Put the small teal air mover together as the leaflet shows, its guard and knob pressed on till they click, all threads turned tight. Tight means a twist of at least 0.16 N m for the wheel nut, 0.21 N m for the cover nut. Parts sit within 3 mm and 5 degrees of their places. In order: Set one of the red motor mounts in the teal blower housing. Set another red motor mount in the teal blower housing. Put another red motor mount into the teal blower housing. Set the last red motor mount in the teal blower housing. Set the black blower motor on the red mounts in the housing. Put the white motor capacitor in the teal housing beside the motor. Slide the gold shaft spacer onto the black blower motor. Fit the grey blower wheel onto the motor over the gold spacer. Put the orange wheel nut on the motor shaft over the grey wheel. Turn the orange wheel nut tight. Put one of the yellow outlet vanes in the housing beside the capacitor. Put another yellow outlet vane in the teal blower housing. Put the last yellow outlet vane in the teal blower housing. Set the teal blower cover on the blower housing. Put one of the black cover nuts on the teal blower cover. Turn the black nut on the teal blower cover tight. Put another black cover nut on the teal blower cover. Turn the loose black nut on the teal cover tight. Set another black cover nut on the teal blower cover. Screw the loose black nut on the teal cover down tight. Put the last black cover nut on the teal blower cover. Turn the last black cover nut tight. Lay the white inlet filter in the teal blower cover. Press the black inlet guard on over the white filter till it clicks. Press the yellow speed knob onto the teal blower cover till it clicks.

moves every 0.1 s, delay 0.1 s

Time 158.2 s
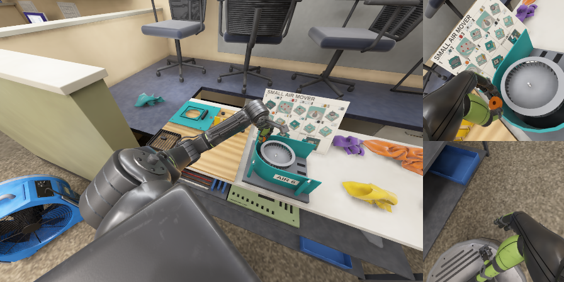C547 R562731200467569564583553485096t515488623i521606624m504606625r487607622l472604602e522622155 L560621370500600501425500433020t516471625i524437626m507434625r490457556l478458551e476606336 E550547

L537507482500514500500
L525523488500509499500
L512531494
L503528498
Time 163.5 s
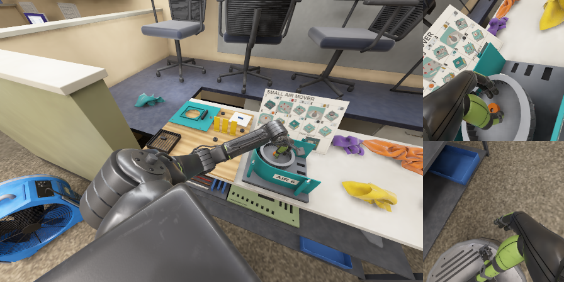C547 R562732200467569564583554485096t515488623i521606624m504606625r487607622l472604602e521622156 L580638361500600501416501446033t515477624i524429625m506429625r490460566l479461559e488609330 E550547

L479500496500498500500t495495499
L500500473t499498500
L519499465500499500500m500499500
L526499480500499500500
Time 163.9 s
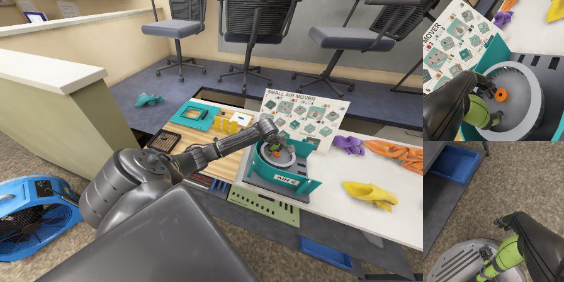C547 R562731200467570564583553485096t515488623i521606624m504606625r487607622l472604602e522622155 L573638362500600501418501443035t515477624i523424626m506430625r490460566l479461559e483610329 E550547

L518499505m501504499
L499499527500498500500t500501500
L481500530
L473500516500498500500
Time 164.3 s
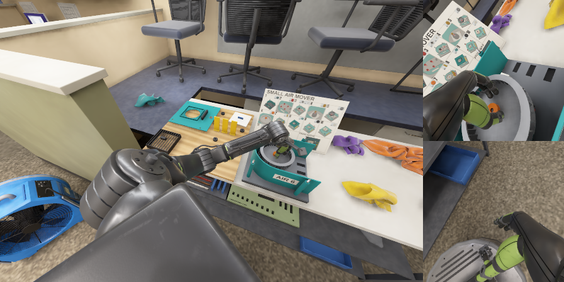C547 R562732200467569564583554485096t515488623i521606624m504606625r487607622l472604602e521622156 L580638362500600500419500442034t518478625i524429625m506429625r490460566l479461559e488609330 E550547

L479500495t495495499
L501500473500498500500t499498500
L521499467500498500500t500499500
L527499481
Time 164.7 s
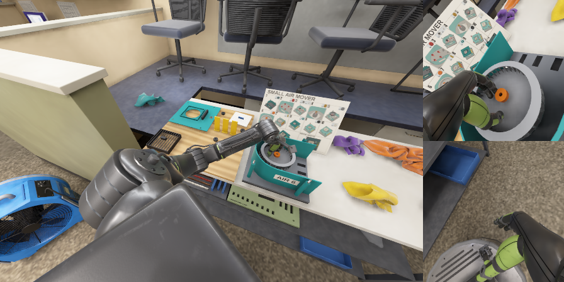C547 R562731200467570564583553485096t515488623i521606624m504606625r487607622l472604602e522622155 L572638364500600501420501440035t514478624i524427626m507429625r490460566l479461559e483611329 E550547

L518499506500499500500
L497498527500498500500
L480499529
L473500514500498500500
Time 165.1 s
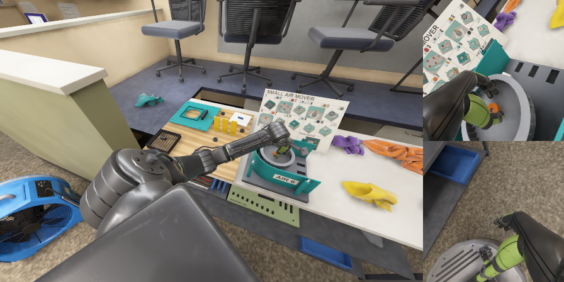C547 R562732200467569564583554485096t515488623i521606624m504606625r487607622l472604602e521622156 L579638363500600500422500437034t518478625i524429625m507429625r490460566l479461559e489610329 E550547

L479500494t496495499
L502500473500499500500t499499500
L522499468500498500500
L528500483
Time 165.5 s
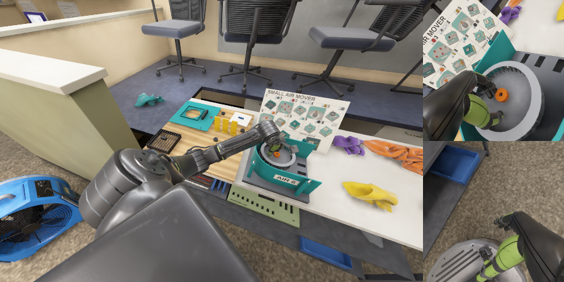C547 R562731200467570564583553485096t515488623i521606624m504606625r487607622l472604602e522622155 L573638362500600501424501435035t515477624i523425626m507429625r490460566l479461559e484612328 E550547

L518500507500499501500
L496498526
L479499527500499499500
L472500513500498499500e475502507
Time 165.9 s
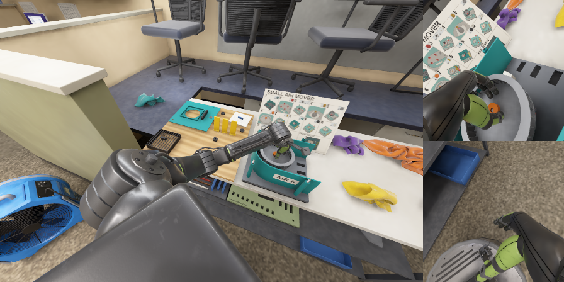C547 R562732200467569564583554485096t515488623i521606624m504606625r487607622l472604602e521622156 L580639362500600500425500434034t515478625i524429625m507429625r490460566l479461559e490610328 E550547

L479499493500498500500t496495499
L503500473500498500500t499498499
L525499469t500499500
L529500485500499501500
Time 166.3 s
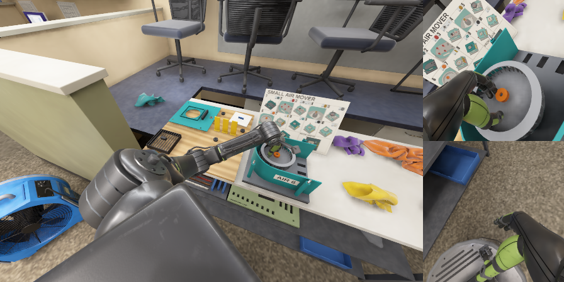C547 R562731200467570564583553485096t515488623i521606624m504606625r487607622l472604602e522622155 L573639362501600501428501431035t514477624i523425626m507429625r490460566l479461559e485612327 E550547

L517500508500499501500
L494498526500499500500
L477499527500499499500
L471500512500498500500
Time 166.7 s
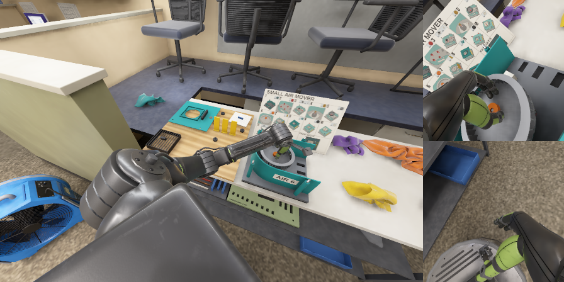C547 R562732200467569564583554485096t515488623i521606624m504606625r487607622l472604602e521622156 L579639363500600500428500430034t518478625i524429625m507429625r490460566l479461559e490610328 E550547

L480499492500498500500t496495499
L505499473500498500500t499499499
L526499470
L529500486499499500500t501501500
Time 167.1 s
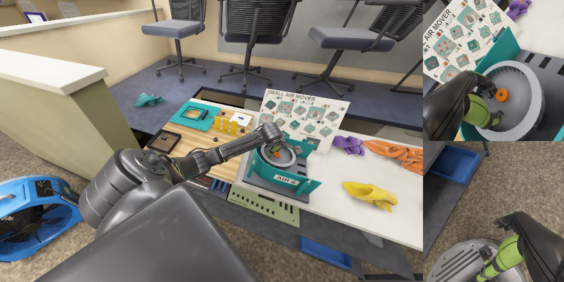C547 R562731200467570564583553485096t515488623i521606624m504606625r487607622l472604602e522622155 L572639363500600501430500428033t515477625i524428626m507429625r490460566l479461559e486612326 E550547

L517500509
L493499526500499500500
L476499526500498500500
L470500510t497498500
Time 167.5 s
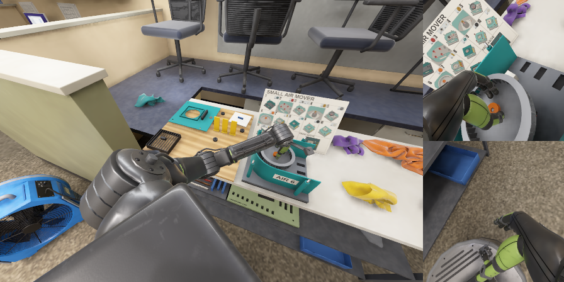C547 R562732200467569564583554485096t515488623i521606624m504606625r487607622l472604602e521622156 L579639363500600500432500427035t518479625i524429625m507429625r490460566l479461559e491610327 E550547

L480499491501499499500t495495499e480507500
L507500474500499500500t499498500e503505493
L526499469500498500500
L524499475
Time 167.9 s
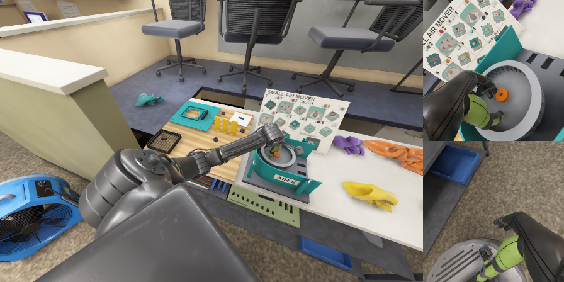C547 R562731200467570564583553485096t515488623i521606624m504606625r487607622l472604602e522622155 L572639363500600501434501425034t515477624i524428626m507429625r490460566l479461559e486612326 E550547

L510500487
L501499497m500506499
hold
hold
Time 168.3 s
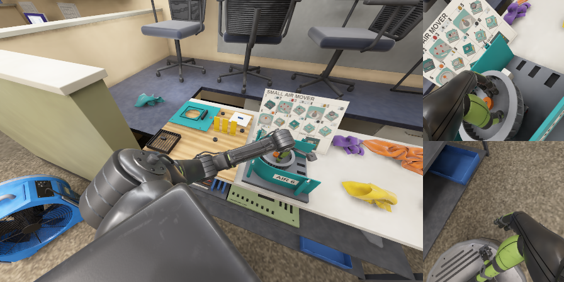C547 R562732200467569564583554485096t515488623i521606624m504606625r487607622l472604602e521622156 L579639356500600501435501424033t515477625i524429625m507428625r490460566l479461559e490613324 E550547

L500499502m499504499
L505500510
L506500520
L492500527
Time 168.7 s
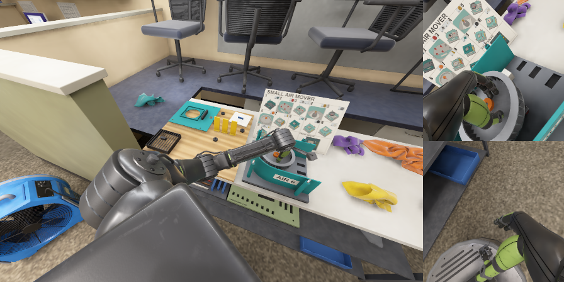C547 R562732200467569564583553485096t515488623i521606624m504606625r487607622l472604602e522622156 L580639358500600500435500424032t515477625i524429625m506431625r490460566l479461559e492612324 E550547

L477499526m500498500
L471500511
L479499492t495495499
L504500474t499499499
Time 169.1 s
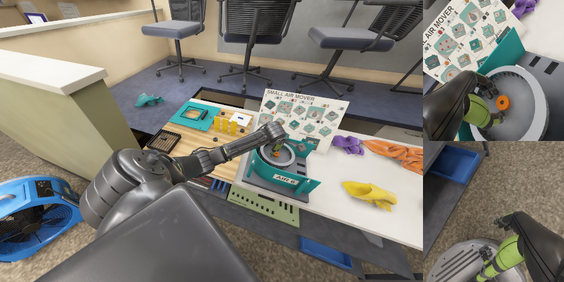C547 R562732200467569564583553485096t515488623i521606624m504606625r487607622l472604602e522622156 L573639366500600500435501424033t516478625i524429625m506430625r490460566l479461559e487611328 E550547

L526499470
L530500485
L518500507m501503500
L495499525
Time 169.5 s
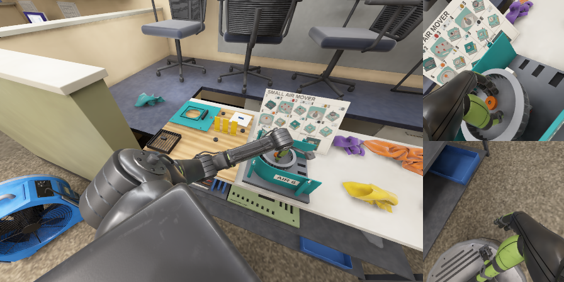C547 R562732200467569564583553485096t515488623i521606624m504606625r487607622l472604602e522622155 L579640358500600500435501424034t515477624i524429625m506427625r490460566l479461559e492612324 E550547

L476499527
L470500511500500500500t498499500
L478499493t495495500e479506502
L504500474t499498500
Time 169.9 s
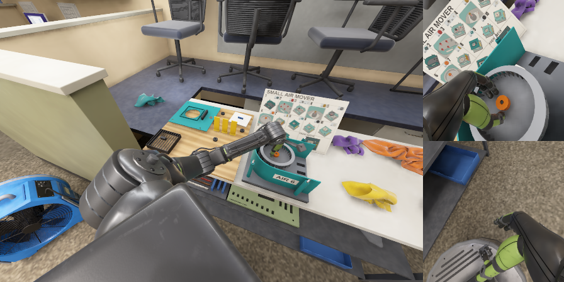C547 R562732200467569564583553485096t515488623i521606624m504606625r487607622l472604602e522622156 L573639366500600500435500424034t516479624i524429625m506429626r490460566l479461559e487612327 E550547

L524499471t500496500m500505500
L521499487t500495500i500502500
L506500505i500500499m501501499
L496500512t500496500i500497500
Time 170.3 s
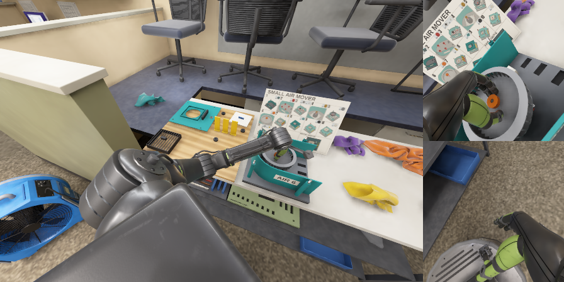C547 R562731200467570564583553485096t515488623i521606624m504606625r487607622l472604602e522622155 L578639358500600500435501424032t515475624i524428626m506427627r490460566l479461559e490612324 E550547

Lt500496500
Lt500497499i500502500m500503500
Lt501487496i499508499m500508498r500500498l500499499
Lt502476491i499514497m500514496r500500497l501500497
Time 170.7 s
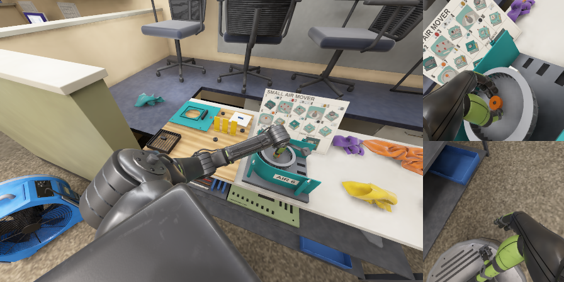C547 R562731200467569564583553485096t515488623i521606624m504606625r487607622l472604602e522622156 L577639362500600500435500424029t516472625i524425625m506430625r490460566l479461559e489612326 E550547

Lt503468487i498517496m499516494
Li499512496m499516493r500500497l501500497
Lt503469487i499511497m499517493r500500497l500500497
L499498501500501500500i499511497
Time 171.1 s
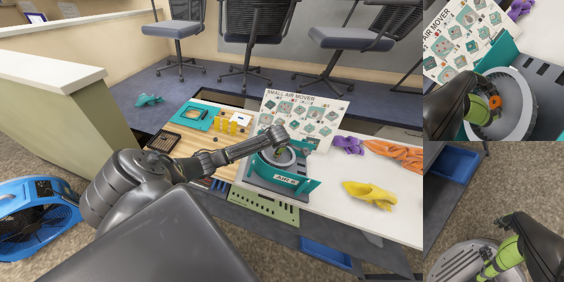C547 R562731200467569564583553485096t515488623i521606624m504606625r487607622l472604602e522622156 L577640362500600500435500424020t516469624i523434624m506433625r490460563l479461556e489612326 E550547

L499498501500506500500r500500497l500500498
L499499501500512500500t502469486l500499498
L499499500500516500500
L500499500500517500500r500499498l500499498
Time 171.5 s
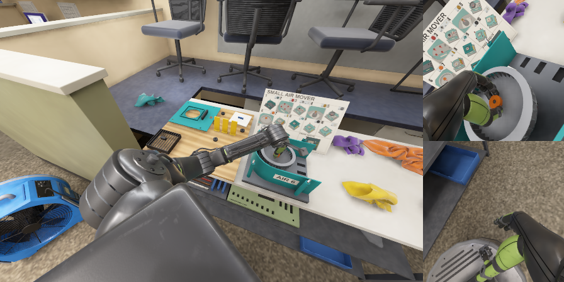C547 R562731200467569564583553485096t515488623i521606624m504606625r487607622l472604602e522622156 L577640362500600500428500431020t518468624i524434624m506433625r490460559l479461553e488611327 E550547

L500499500500517500500
L500499499500517500500t497470487i498512496l500499499
L500499499500516500500r499499499l500499499
L500499499500516499500t494471487i499513496
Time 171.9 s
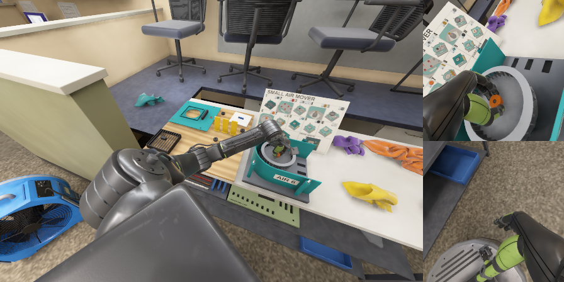C547 R562731200467569564583553485096t515488623i521606624m504606625r487607622l472604602e522622155 L577640362500600500415500448018t522467623i523433625m505435624r490459557l479460552e485609331 E550547

L500499499500512499500
L500499499500508500500t492471487r500498499l500499500
L500499498500507500500
L500499498500506500500
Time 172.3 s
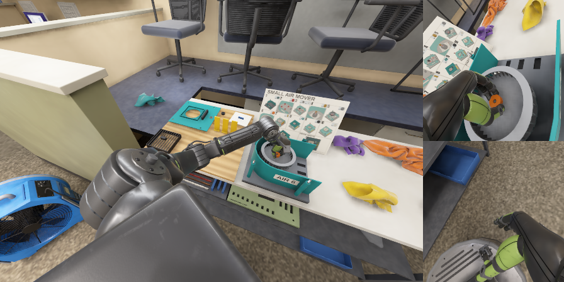C547 R562731200467569564583553485096t515488623i521606624m504606625r487607622l472604602e522622155 L577640362500600500406500466018t522467623i523433624m505435624r490458556l478459551e484607332 E550547

L500499499500506500500t490472487m501515494
L500499499500506500500
L500499499500498500500
Lt489472487
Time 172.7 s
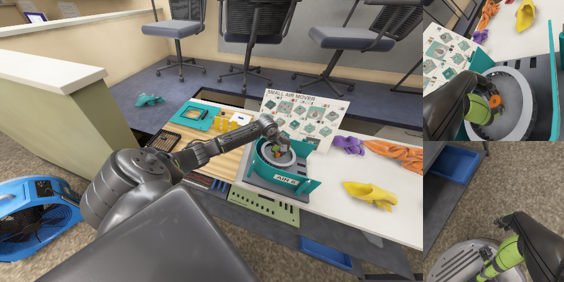C547 R562731200467569564583553485096t515488623i521606624m504606625r487607622l472604602e522622155 L577640362500600501404501474018t522467623i523433624m505435624r490457556l478458551e483607333 E550547

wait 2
Lt488472487
Lt495486495i499507498m501508497
Lt501500500i500501500m500501500
Lt500502500i500498500m500498500
Lt499504500i500496500m500496500
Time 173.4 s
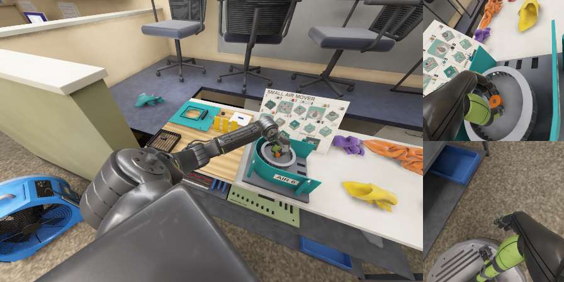C547 R562731200467569564583553485096t515488623i521606624m504606625r487607622l472604602e522622155 L577639362500600501405501469020t522468624i523433625m505434625r490457556l478458551e483607333 E550547

Lt497509500i500492500m500492500r500501502l500501501
Lt495511500m501492500r500500504l501502505
Lt495508500i500498500m501496500r500501504l500501503
Lr500502506l501502505
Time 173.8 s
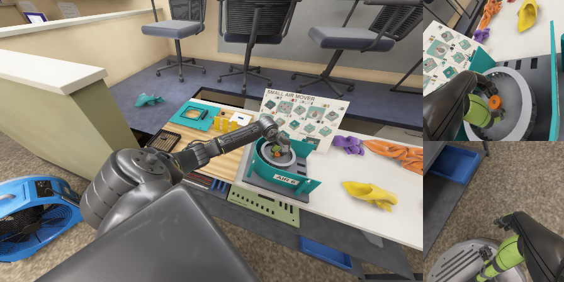C547 R562731200467569564583553485096t515488623i521606624m504606625r487607622l472604602e522622155 L577640362500600500405500470035t520476624i523426625m505427625r490458558l478459552e483607333 E550547

L499494500t498500501i500502501r500502505l501501504
L499486500r500501504
L498475502t499496500i500506500m500504500r500500503l500500503
L494465506500499500500t499495500i500505500
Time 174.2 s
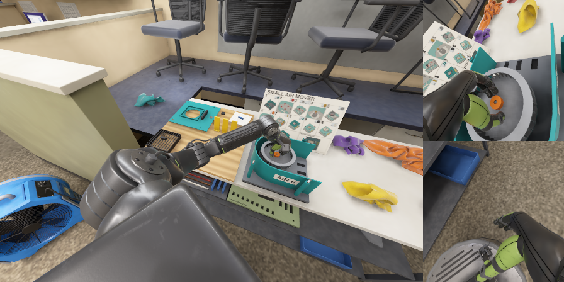C547 R562731200467569564583553485096t515488623i521606624m504606625r487607622l472604602e522622155 L576637362500600500405500470038t516480624i523426625m506426625r490459564l479461558e483606334 E550547

L487466514499495499500t499495500i500505500m500504500
L479477523497489497500t500496500i500504500m500504500
L471487531495485496500t500496500m500504500
L466494535495484496500m500501500
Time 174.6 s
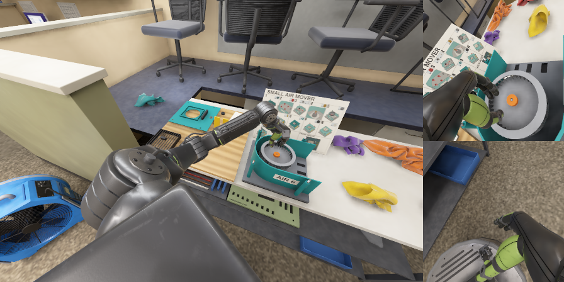C547 R562731200467569564583553485096t515488623i521606624m504606625r487607622l472604602e522622156 L571625368502600499407502463028t515475624i523432625m506431625r490459566l478461560e481603338 E550547

L465496537495484496500t501489498i500505499m500504499r500500498l501500498
L465497537495484496500t500497499i500502500m500501500r500501500l501500500
L465496538496483495500t501491498i500505499m500505499r500500498l500500498
L465496538496483495500t499505501i500498501m501500501r500500501l500500501
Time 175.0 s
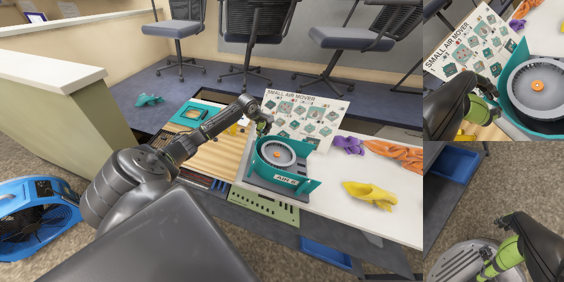C547 R562731200467569564583553485096t515488623i521606624m504606625r487607622l472604602e522622155 L557623383510599493419504441016t516467623i523437625m506435624r490460565l479461559e470602339 E550547

L465496537496484496500
L465496537496484496500
L465496537496484496500m500499500
L465497537495483496500
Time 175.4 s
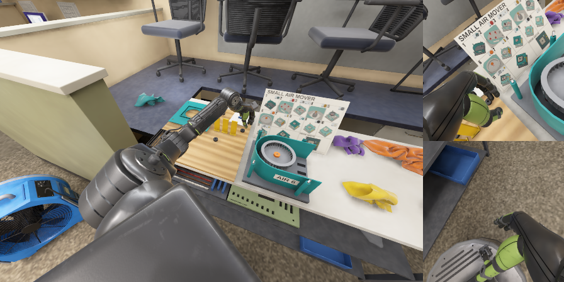C547 R562731200467569564583553485096t515488623i521606624m504606625r487607622l472604602e522622155 L543621399519598490436505423021t515471624i523435626m507435625r490460566l479461560e462601340 E550547

L465497537495483496500
L466496536496484496500
L468498534497485497500
L471504530497486497500
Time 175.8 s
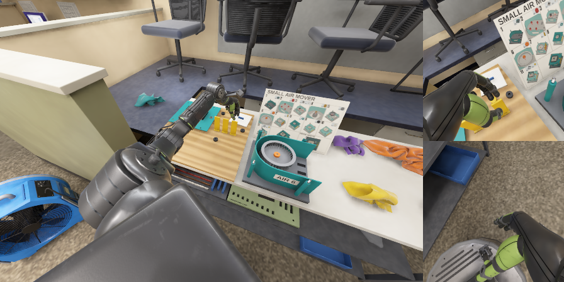C547 R562731200467569564583553485096t515488623i521606624m504606625r487607622l472604602e522622155 L528620415528595489457502410022t515472624i523435626m507434625r490460566l479461560e458598342 E550547

L480511521498490497500
L491517510499495499500
L499515502
L501507499
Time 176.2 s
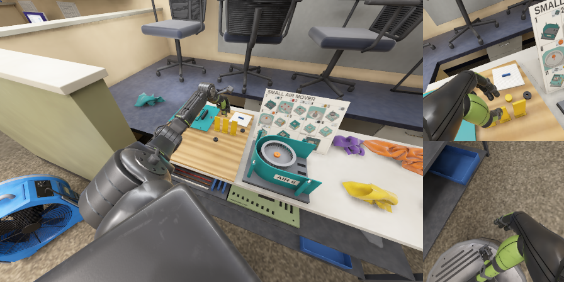C547 R562731200467570564583553485096t515488623i521606624m504606625r487607622l472604602e522622155 L519624424533594490471500404022t515472624i523435626m507434625r490460566l479461560e458597343 E550547

hold
hold
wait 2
L501499498
hold
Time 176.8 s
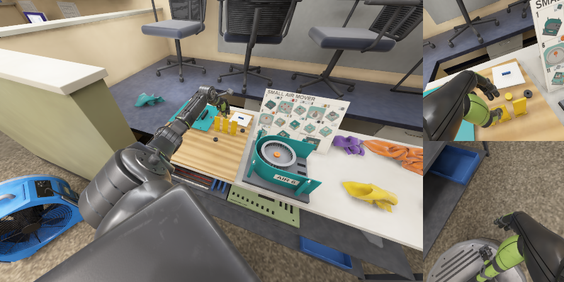C547 R562731200467570564583553485096t515488623i521606624m504606625r487607622l472604602e522622155 L519626424533594490471500404022t515472624i523435626m507434625r490460566l479461560e458597342 E550547

hold
hold
L501508499
L501517499
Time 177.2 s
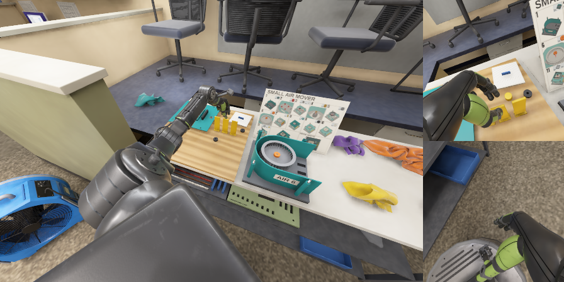C547 R562731200467570564583553485096t515488623i521606624m504606625r487607622l472604602e522622155 L519627424533594490471500404022t515472624i523435626m507434625r490460566l479461560e458597342 E550547

L501520499
L500516499t500495500i500506500m500505500
L501511499
L501508499t500495500i500507499m500505500
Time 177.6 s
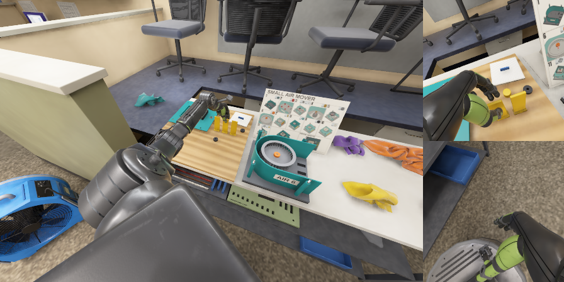C547 R562731200467570564583553485096t515488623i521606624m504606625r487607622l472604602e522622155 L519635424533594490471500404017t515470624i524438626m507437625r490460566l479461560e459600341 E550547

L500504499t500496500i500507499m500505500
Lt500496500i500506500m500505500
Lt500496500m500505500
Lt500496500i500505500m500505500
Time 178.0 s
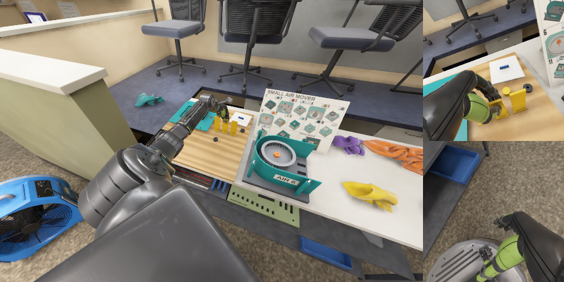C547 R562731200467570564583553485096t515488623i521606624m504606625r487607622l472604602e522622155 L519637424533594490471500404005t515465624i524445626m507443625r490460566l479461560e459600340 E550547

Lt500500499i500501500m500505500
Lt500497499i500502499m500501499
L501499499t501492497i499503498m499502498r500500499l500500499
Lt501486496i499505498m499503498r500500497l501500497
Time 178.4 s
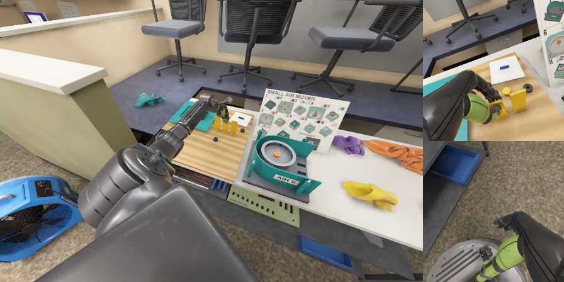C547 R562731200467570564583553485096t515488623i521606624m504606625r487607622l472604602e522622155 L519637424533594490471500404004t515465624i524447626m507446625r490460566l479461560e459600340 E550547

L501498499t501488496m499504498
L500492499r500500497
L500485499t501490497i498506498r500500497l500500498
L500476499l500500498
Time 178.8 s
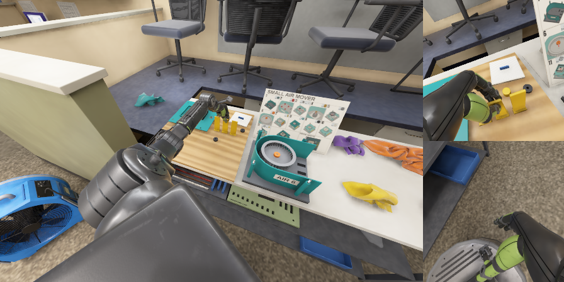C547 R562731200467570564583553485096t515488623i521606624m504606625r487607622l472604602e522622155 L519635424533594490471500404002t515463624i524447626m506445625r490460563l479461557e459600340 E550547

L501468499500499500500
L501457500r500500497l500499498
L501450499
L503447497
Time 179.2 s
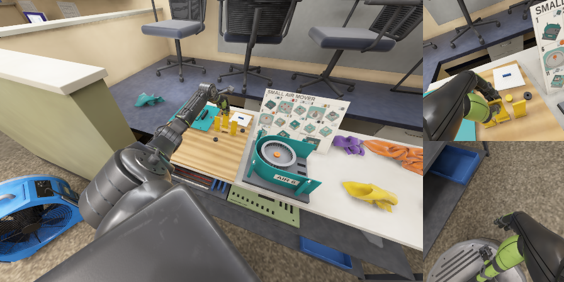C547 R562731200467570564583553485096t515488623i521606624m504606625r487607622l472604602e522622155 L519620424533594491472500404002t515463624i523447626m506445625r490460560l479460554e458597343 E550547

L507448495r500499498l500499498
L515451490
L523456484500501500500
L532466479r499499499l500499499
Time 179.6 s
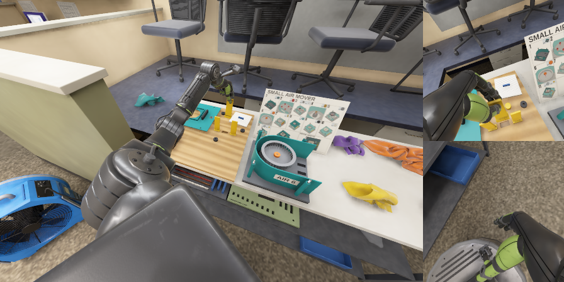C547 R562731200467570564583553485096t515488623i521606624m504606625r487607622l472604602e522622155 L523601422533594490472500404002t515463624i523447626m506445625r490459557l478459552e460589347 E550547

L539476475
L543487472500501501500
L544494472r500499499
L545499471499501500500
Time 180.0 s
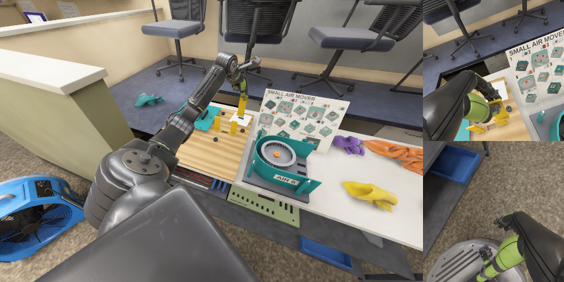C547 R562731200467570564583553485096t515488623i521606624m504606625r487607622l472604602e522622155 L538591412532594490471500404002t515463624i523447626m506445625r490458557l478458551e470587348 E550547

L544501471
L544502471500501500500
L543502471500502500500
L544502470
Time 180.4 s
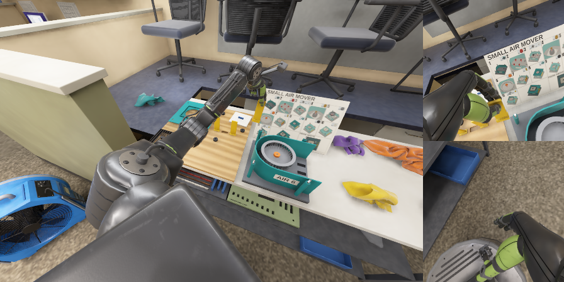C547 R562731200467570564583553485096t515488623i521606624m504606625r487607622l472604602e522622155 L559592399532594489469499405002t515463624i523447626m506445625r490458556l478458551e482589346 E550547

L543501471
L543502471
L543502471500501500500e530495490
L543502472e530493489
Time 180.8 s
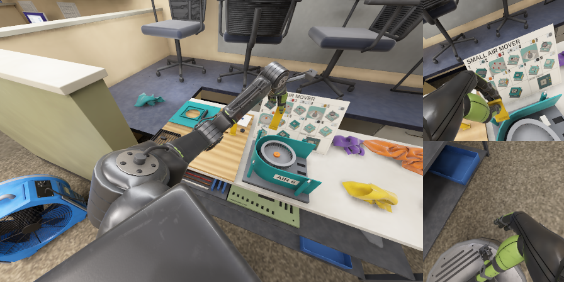C547 R562731200467569564583553485096t515488623i521606624m504606625r487607622l472604602e522622155 L578594387531594488468499405002t515463624i523447626m506445625r490458556l478458551e495589342 E550547

L543501472500501500500e531492487
L543502471
L542502472
L542506472500501500500
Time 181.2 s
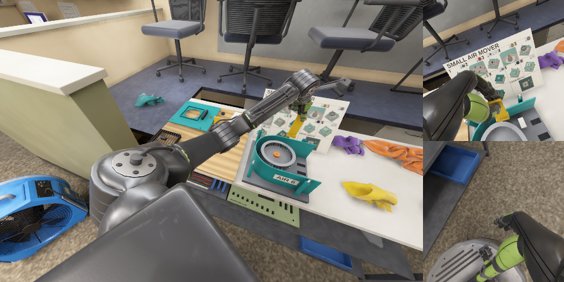C547 R562732200467569564583553485096t515488623i521606624m504606625r487607622l472604602e522622156 L596595375531594487467498406002t515463624i523447626m506445625r490458556l478458551e508586336 E550547

L540512473
L535522476
L529531481
L519542487
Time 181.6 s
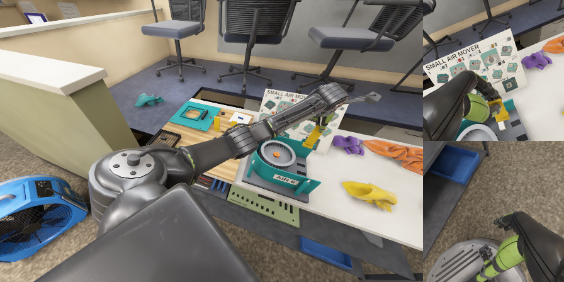C547 R562732200467569564583553485096t515488623i521606624m504606625r487607622l472604602e521622156 L613603365530595487466497406002t515463624i523447626m506445625r490458556l478458551e520583328 E550547

L510547493
L502547498
L499543499
L498534500
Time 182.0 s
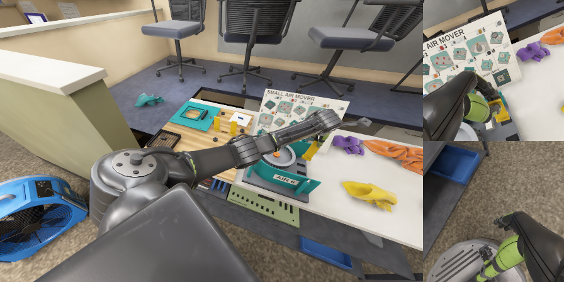C547 R562732200467569564583554485096t515488623i521606624m504606625r487607622l472604602e521622156 L617620362530595487467497406002t515463624i523447626m506445625r490458556l478458551e522588322 E550547

L499523500
L499511500500501500500
L499503500
hold
